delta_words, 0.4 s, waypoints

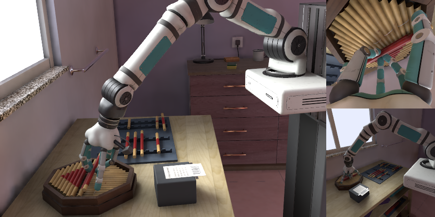R -232 512 1025, -36 93 3, -93 -36 2, 10, tips 0 -13 147, 95 -31 142, 8 11 146, -7 10 147, -95 -31 142. Base. Camera 588, -1 31 95, 100 4 0

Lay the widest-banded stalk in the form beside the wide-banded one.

R left 4 down 9 near 2 tipleft 1 close 10t500505498i501500500m499497499r501495497l499500500
